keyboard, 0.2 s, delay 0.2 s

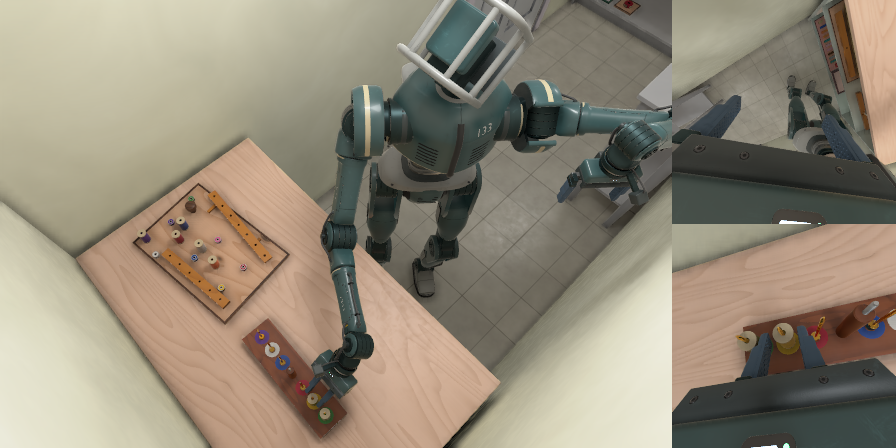R -69 1335 171, -52 72 -46, -66 0 75, 36. L 564 967 556, 0 100 0, -100 0 -3, 110. Base. Camera 1421, -1 89 45, 100 1 0

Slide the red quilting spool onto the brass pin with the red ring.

R> a21 r13 w32 e3
